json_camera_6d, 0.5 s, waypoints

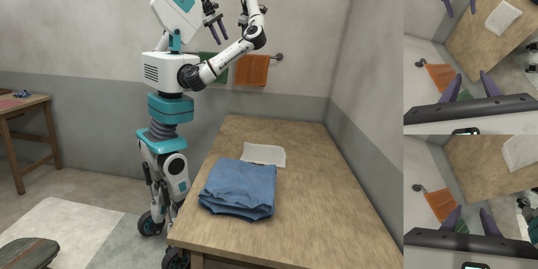R 265 -524 1442, 11 63 77, -68 61 -40, 56. L 130 -585 1577, 46 79 42, -68 61 -41, 56. Base. Camera 1432, 3 -92 -38
{"right": {"position": [0.265, -0.524, 1.442], "rotation": [0.721, 0.480, -0.499, -0.684, 0.609, -0.402], "gripper": 0.056}, "left": {"position": [0.130, -0.585, 1.577], "rotation": [0.574, 0.095, -0.814, -0.679, 0.611, -0.407], "gripper": 0.056}, "base": [0.000, 0.000, 0.000]}

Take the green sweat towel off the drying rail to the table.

{"right": {"position": [0.264, -0.524, 1.441], "rotation": [0.718, 0.481, -0.504, -0.686, 0.611, -0.395], "gripper": 0.056}, "left": {"position": [0.130, -0.584, 1.577], "rotation": [0.565, 0.097, -0.819, -0.681, 0.616, -0.397], "gripper": 0.056}, "base": [0.000, 0.000, 0.304]}
